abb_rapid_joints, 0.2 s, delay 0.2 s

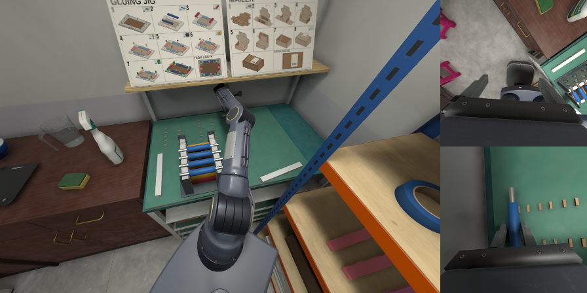R joints 63 56 37 32 -74 73 101, 371 -819 39, -20 -47 -86, -68 69 -22, 32. L joints -27 25 0 49 -19 114 20, 458 145 392, 0 0 -100, 0 -100 0, 110. Torso joints 478. Base. Head -58 49. Camera 14 -68 639, 35 -56 -76, -85 -53 0
T_ROB_R: MoveAbsJ [62.6,55.9,37.2,32.4,-74.4,73.4,101.3], vmax, fine, tool0;
T_ROB_R: g_MoveTo 31.7;
T_ROB_L: MoveAbsJ [-27.1,25.2,-0.4,48.8,-19.4,114.0,20.1], vmax, fine, tool0;
T_ROB_L: g_MoveTo 110.0;
Set_torso [477.7];
Set_base [0.0,0.0,0.0];
Set_head [-57.9,48.9];

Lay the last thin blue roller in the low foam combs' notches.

T_ROB_R: MoveAbsJ [62.5,56.5,36.9,32.2,-74.6,73.0,101.5], vmax, fine, tool0;
Set_base [0.0,0.1,0.0];
Set_head [-57.8,48.8];
